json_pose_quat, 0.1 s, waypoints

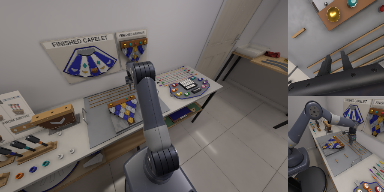R 649 -116 91, 4 1 -100, 27 96 2, 29. Base. Camera 13 114 675, 61 -33 -72, -48 -88 0
{"arm": {"position": [0.649, -0.116, 0.091], "rotation": [0.021, 0.137, 0.990, 0.008], "gripper": 0.029}, "base": [0.000, 0.000, 0.000]}

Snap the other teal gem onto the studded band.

{"arm": {"position": [0.714, -0.186, 0.055], "rotation": [0.045, 0.045, 0.998, 0.004]}}
